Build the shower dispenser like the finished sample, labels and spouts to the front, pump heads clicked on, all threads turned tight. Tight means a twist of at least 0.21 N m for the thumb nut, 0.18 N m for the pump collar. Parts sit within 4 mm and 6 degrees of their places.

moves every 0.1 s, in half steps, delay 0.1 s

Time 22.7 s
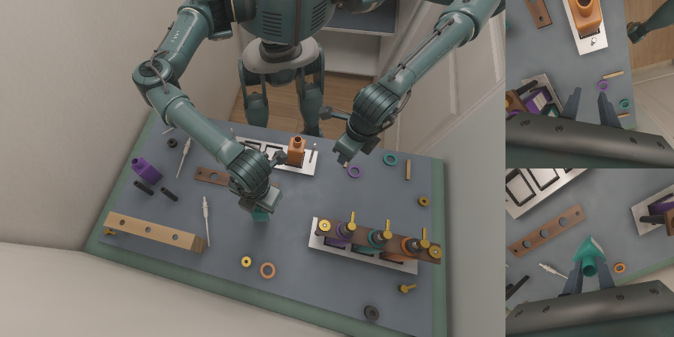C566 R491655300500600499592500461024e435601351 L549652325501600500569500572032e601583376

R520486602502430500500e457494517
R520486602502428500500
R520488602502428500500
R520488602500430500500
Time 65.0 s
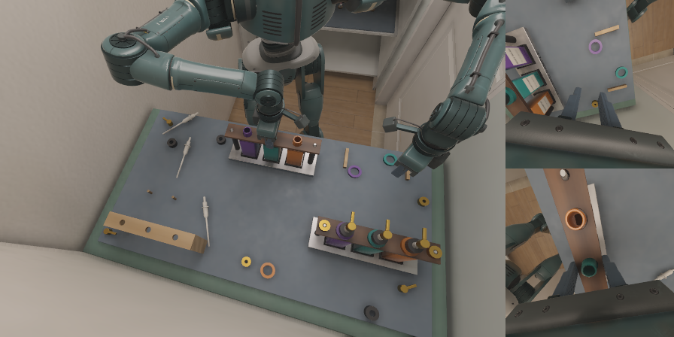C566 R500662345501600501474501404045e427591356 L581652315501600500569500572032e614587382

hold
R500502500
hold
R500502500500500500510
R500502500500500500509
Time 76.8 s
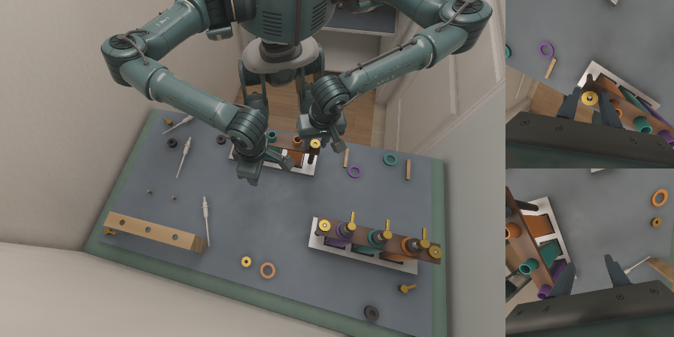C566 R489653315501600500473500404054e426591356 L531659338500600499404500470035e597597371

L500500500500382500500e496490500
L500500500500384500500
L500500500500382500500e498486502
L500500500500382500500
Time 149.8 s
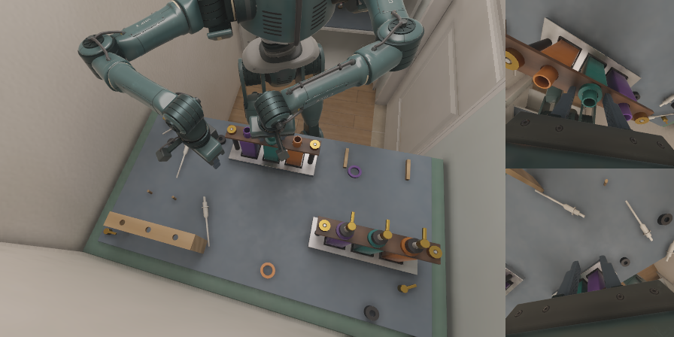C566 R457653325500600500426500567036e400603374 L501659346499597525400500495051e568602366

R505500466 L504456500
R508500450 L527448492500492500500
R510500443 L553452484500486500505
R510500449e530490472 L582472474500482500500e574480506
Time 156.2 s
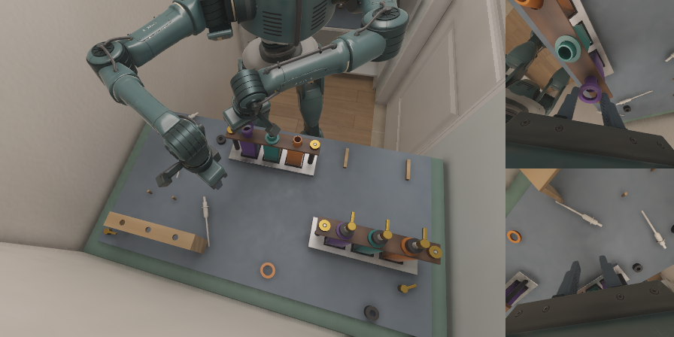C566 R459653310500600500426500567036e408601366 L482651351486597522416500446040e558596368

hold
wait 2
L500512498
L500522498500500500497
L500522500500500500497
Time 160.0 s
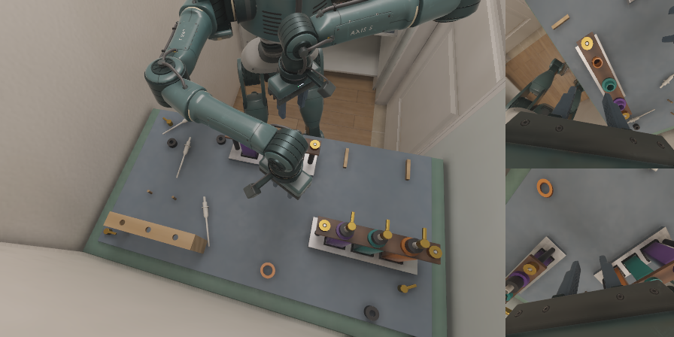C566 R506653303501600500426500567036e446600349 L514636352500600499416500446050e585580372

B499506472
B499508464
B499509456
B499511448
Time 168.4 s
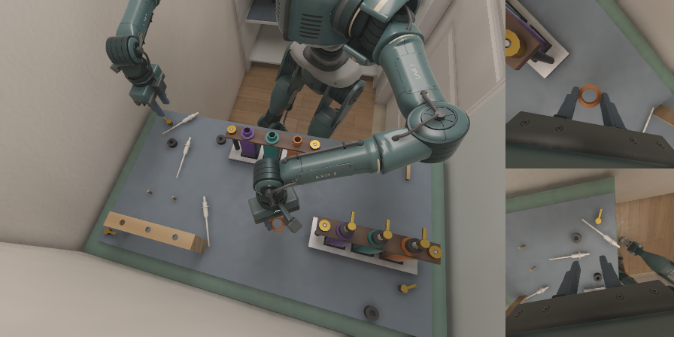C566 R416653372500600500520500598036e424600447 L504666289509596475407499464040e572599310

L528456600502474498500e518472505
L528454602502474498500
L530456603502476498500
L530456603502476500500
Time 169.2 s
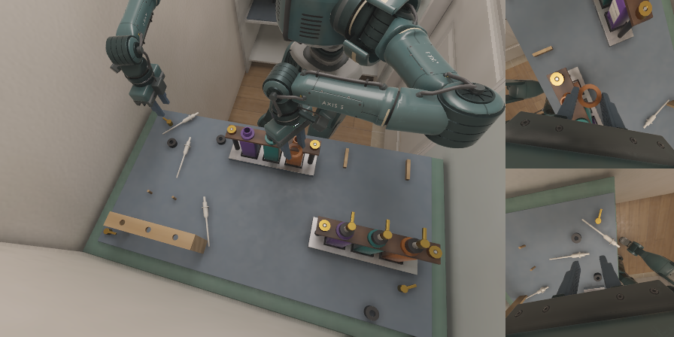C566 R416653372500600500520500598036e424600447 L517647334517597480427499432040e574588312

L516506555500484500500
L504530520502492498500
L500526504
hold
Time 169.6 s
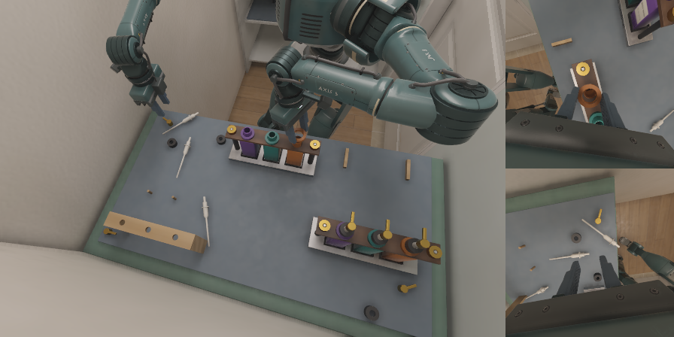C566 R416654372500600500520500598036e424600447 L519651341519596482432500426040e571588312

hold
hold
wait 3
L500510498
L500520496
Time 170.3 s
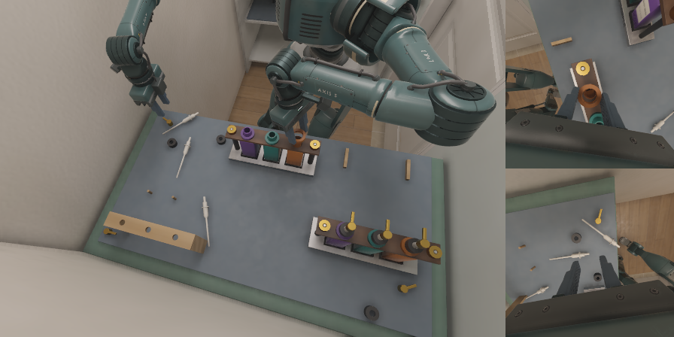C566 R416653372500600500520500598036e424600447 L518651341519597482432500426040e571589312

L500524496
L498522498
L500520502
L500520500
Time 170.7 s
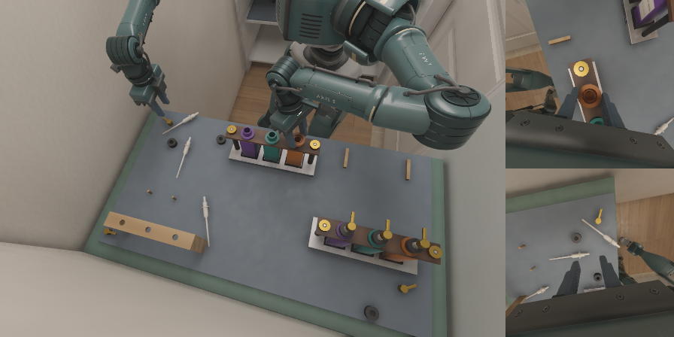C566 R416653372500600500520500598036e424600447 L518656340519596482432500426040e571591312

L500518500
L500516500
hold
hold
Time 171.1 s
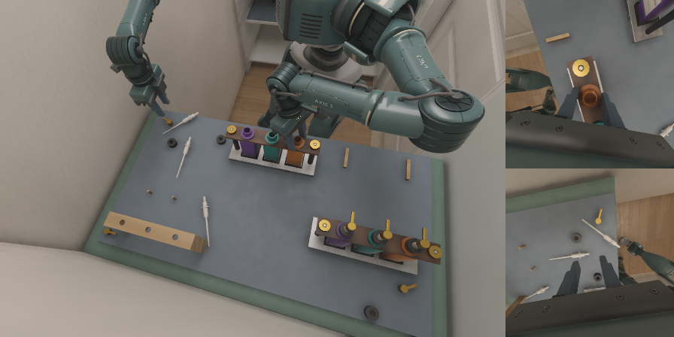C566 R416653372500600500520500598036e424600447 L518659340519596482432500426040e570592311

L500500500500498500510
hold
hold
hold
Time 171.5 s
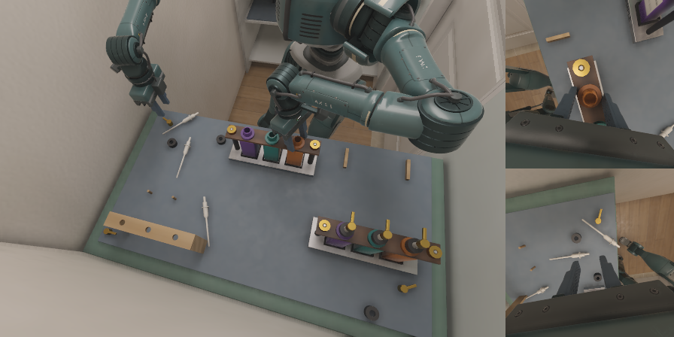C566 R416653372500600500520500598036e424600447 L518659340519596482433500426050e570592311

hold
hold
R505506488500488506504 L500482500
R510512477501476512500 L500460498e510478505
R515520461501460518500 L499440484504500504500e532476506
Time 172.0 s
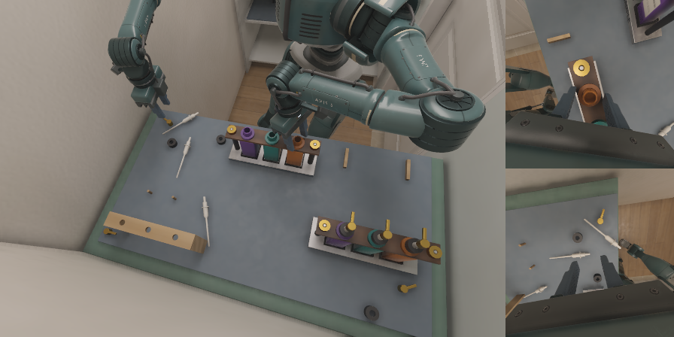C566 R417655370496600500511501599040e425600445 L518655340519597482433500426050e571590312

R518524449500450522500 L499434466507500509500
R523526442498444526500 L497448436509500511500
R523526440494442528500 L495464409511500511500
R525528438490442525500 L494470397511500511500
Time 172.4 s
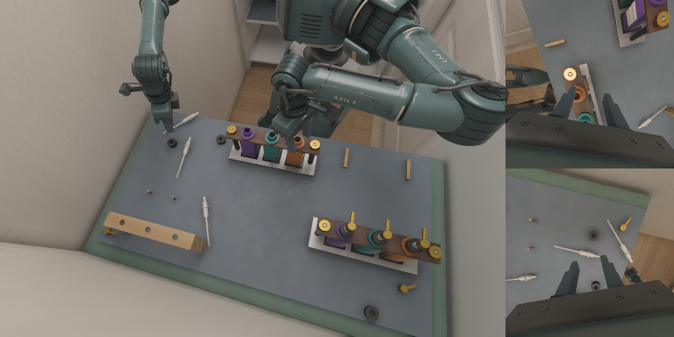C566 R422660357478597492470501595040e429601436 L518643327512599489433500426050e583591313

R525526436488442523500 L494472397509500513500
R525526436484442523500 L496474401509500513500
R527526436482442521500 L495476409509500511500
R529526434481442519500 L495482429507500509500e504496502
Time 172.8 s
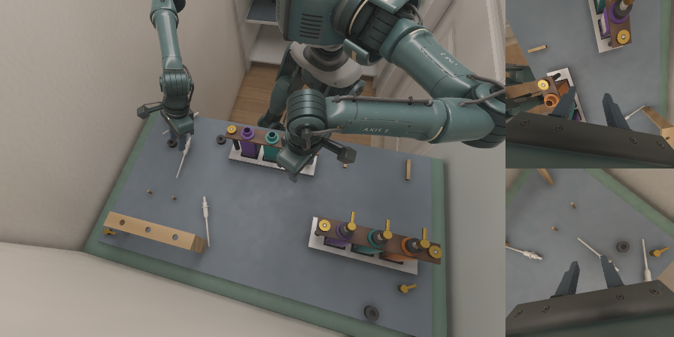C566 R427666343470591470431501572040e431605433 L517637305503600498433500426050e589594313

R531526434479442516500 L498488454504500506500
R533524434477442514500 L498492478
R533524434475442512500
R533524434473442508500e504534496
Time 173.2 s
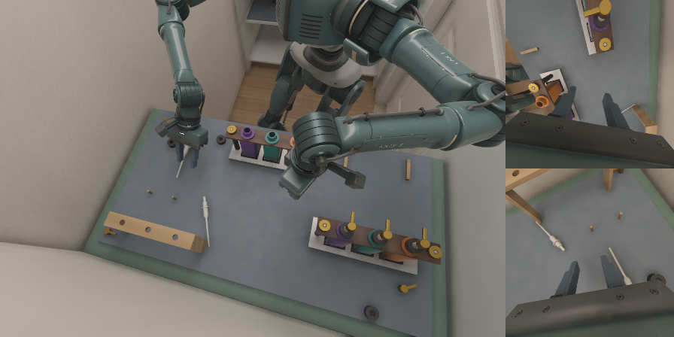C566 R435672328480580444406501535040e432612431 L517635299500600500433500426050e589593314

R533524440474444504500e506536494
R530528450476448502500
R525532462478456500500e510544495
R516530469482466499500e515544493 L500500500
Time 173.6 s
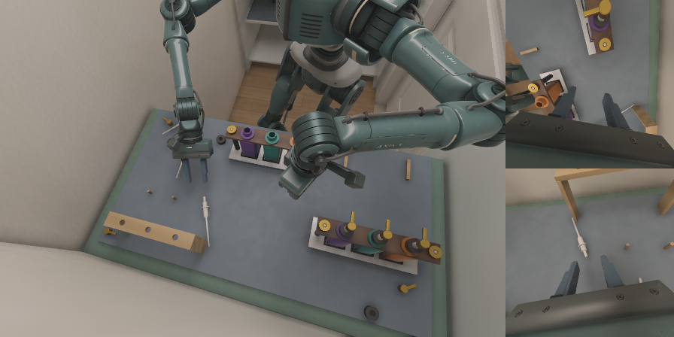C566 R442678317504568427400501496040e434620430 L517636299500600499433500426050e589593314

R510532477488478499500
R505528482494488500500
R501514492
R500504498
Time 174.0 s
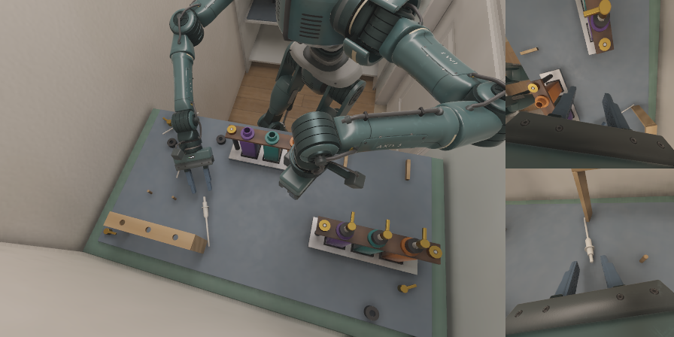C566 R443684314512564424401501485040e438628428 L517636299500600499433500426050e589593314

R500500500
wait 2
R501510488
R502520474
R505526466
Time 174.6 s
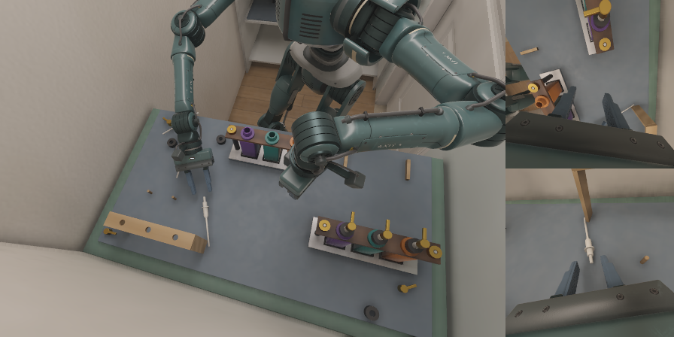C566 R443685312512564424401501485040e441631425 L517636299500600499433500426050e589593314

R503526466
R502522474
R503516484
R501508492
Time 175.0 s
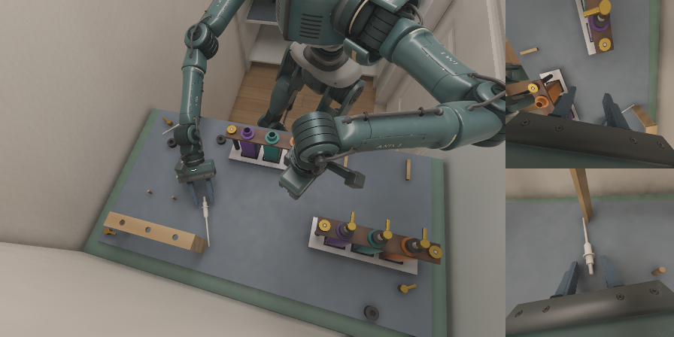C566 R444691306512564424401501485040e450635418 L517636299500600499433500426050e589593314

hold
hold
R500500500500500500468
R500500500
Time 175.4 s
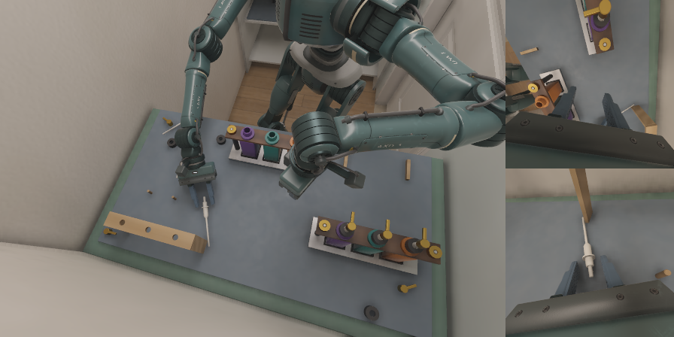C566 R444691305512564424401501485040e451635417 L517636299500600499433500426050e589593314

hold
hold
hold
hold
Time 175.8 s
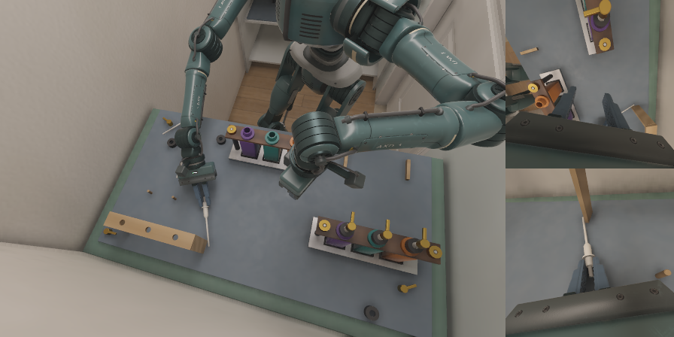C566 R444691305512564424401501485013e451635417 L517636299500600499433500426050e589593314

hold
R500500500500500500495
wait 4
R500476500
R500448500
R498420500
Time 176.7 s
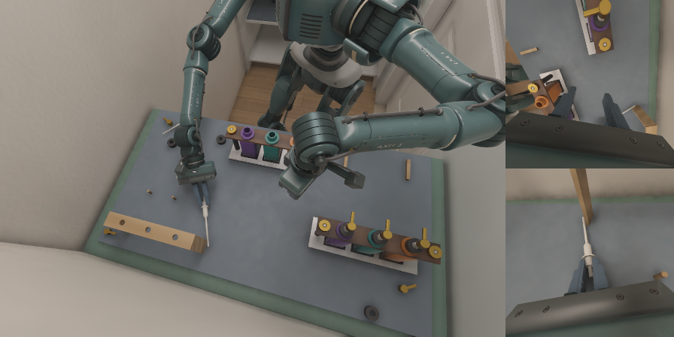C566 R444686305512564424401501486012e448632418 L517636299500600499433500426050e589593314

R500400500
R500386502
R502386504502502500500
R513392519510514501500
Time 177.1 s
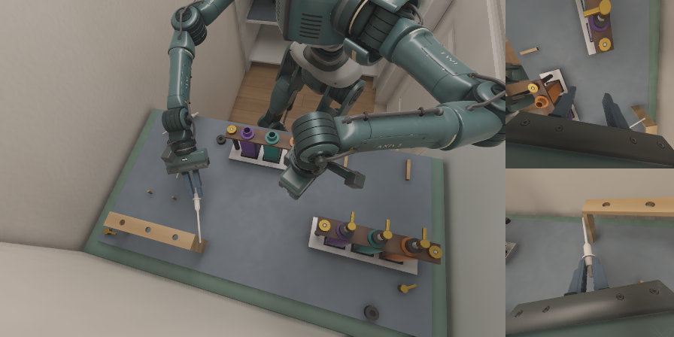C566 R444662305511565425401501486012e441617421 L517636299500600499433500426050e589593314

R523404538520526502500
R534432555532538498500
R539458567540550495500
R544470574541554493500
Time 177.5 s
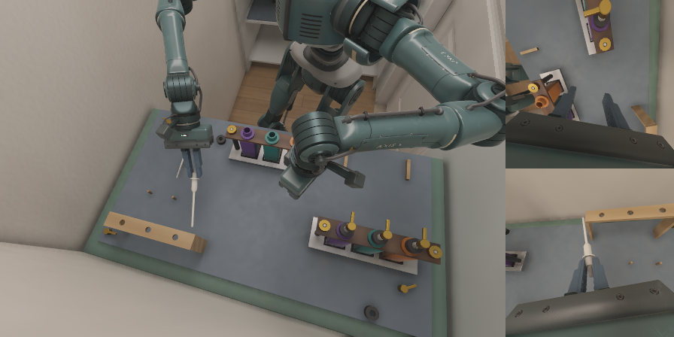C566 R451645316493579439401502514012e441594423 L517636299500600499433500426050e589593314

R548470576541554491500
R552470576541554485500
R557470573540554479500
R561468563536554475500
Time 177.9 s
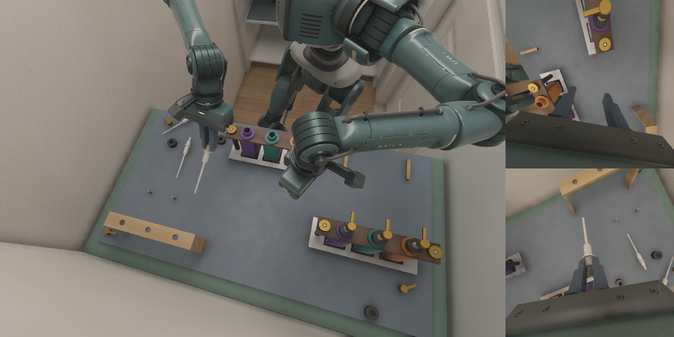C566 R462638332484594471415502553012e448582420 L517636299500600499433500426050e589593314

R568466553534552473500
R575466544532552470500
R582466532529554466500
R587466521523554464500
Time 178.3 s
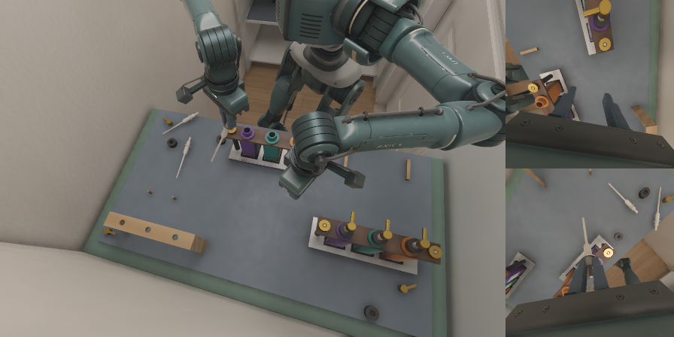C566 R477630342499600498444502583012e456579415 L517636299500600499433500426050e589593314

R589464511519552461500
R592462501515552461500
R595462495513552459500
R595460493507552458500e498498502
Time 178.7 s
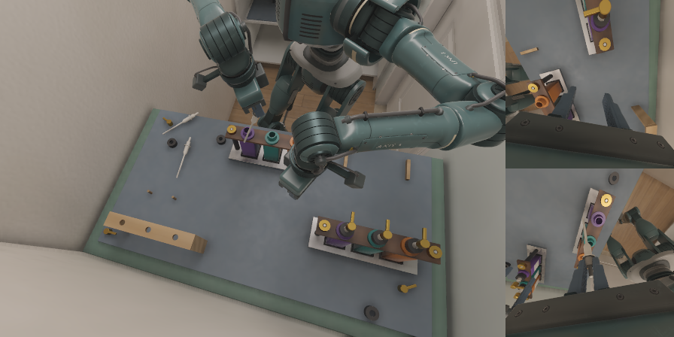C566 R498622343529596505481501598012e461580412 L517636299500600499433500426050e589593314

R593460491503554458500e483494513
R585468490499550460500
R575482490497544466500
R543508493498526480500
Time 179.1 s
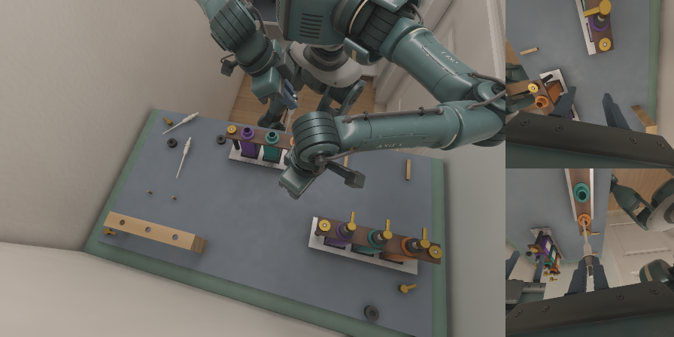C566 R517615341555583489519501598012e456580415 L517636299500600499433500426050e589593314

R514530497499510492500
R500526500
R498510500
hold
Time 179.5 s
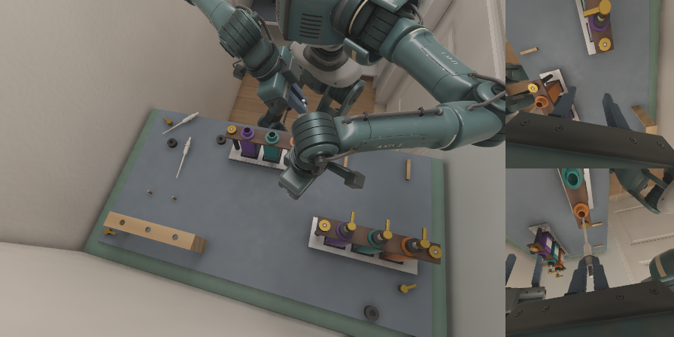C566 R518619341557581486523500597012e454582416 L517636299500600499433500426050e589593314

hold
hold
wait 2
R500510498
R498520498
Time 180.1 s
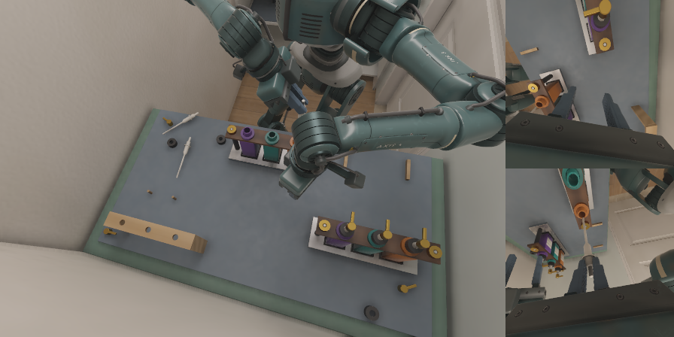C566 R518620341557581486523501597012e454582415 L517636299500600499433500426050e589593314

R498524498
R498526498
R500540500
R500552500
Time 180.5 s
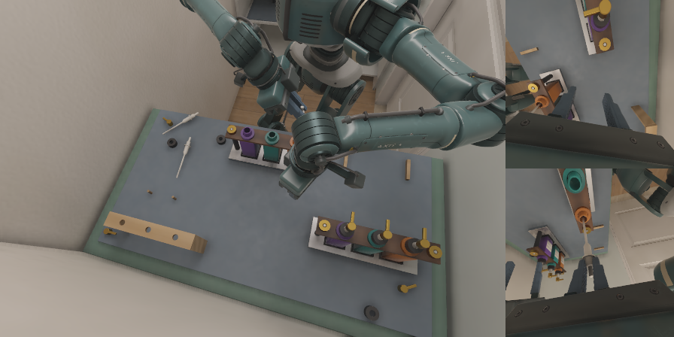C566 R518627341557581486523500597012e453585415 L517636299500600499433500426050e589593314

R500562500
R500568500
R500570500
R502566500
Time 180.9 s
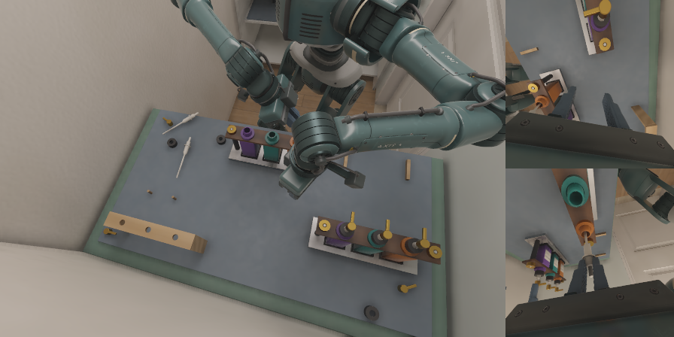C566 R518642340557581486523500597012e451592414 L517636299500600499433500426050e589593314

R502554500
R500540500
R498530500
R500518500
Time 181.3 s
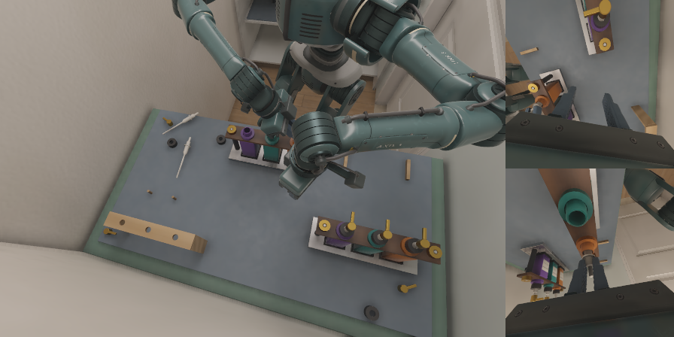C566 R519651341557581486523500597012e451597413 L517636299500600499433500426050e589593314

R500510500
hold
hold
R500500500502500500510
hold
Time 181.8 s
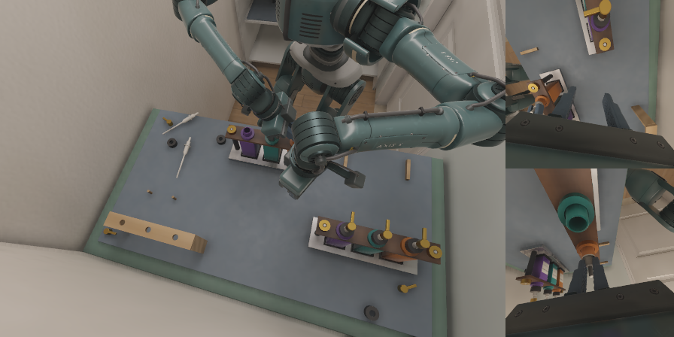C566 R519653341557581486523500597012e451598413 L517636299500600499433500426050e589593314

R500500500
hold
hold
hold
R500478500
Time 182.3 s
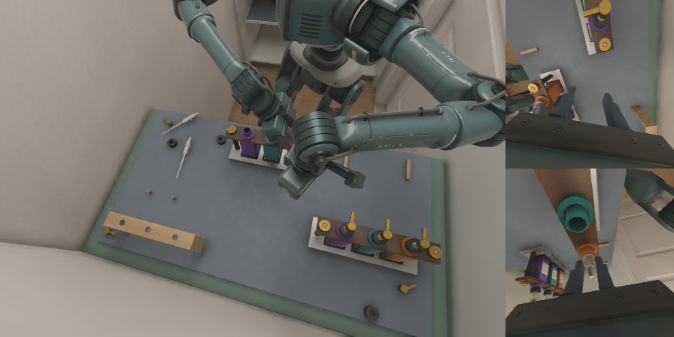C566 R519653341557581487523500597022e451598413 L517636299500600499433500426050e589593314

R498454502500498502500
R491440507499490508500
R481440519501480514518
R454478547502468524500
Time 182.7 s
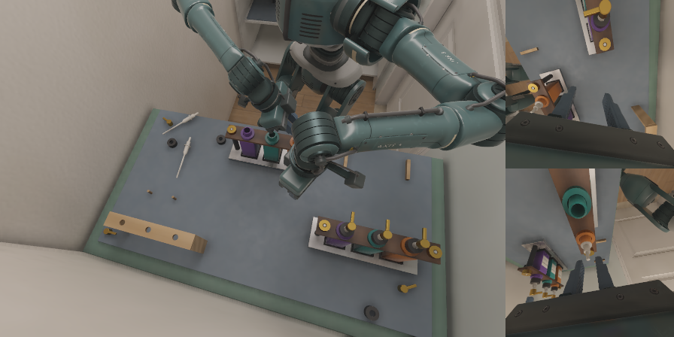C566 R516641343553584491515501599027e452590414 L517636299500600499433500426050e589593314

R426520571501458534500
R412542579499454536500
R408546579497454536500
R408544577493454538500
